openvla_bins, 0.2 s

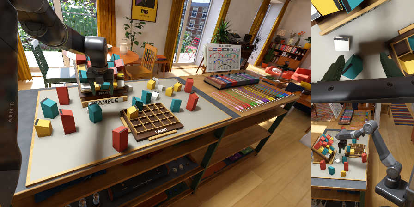R -257 -56 737, -13 74 66, 98 2 18, 72. Base. Camera 515, 14 -85 -51

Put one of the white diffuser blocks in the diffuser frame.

98 135 139 134 142 140 166 128 128 128
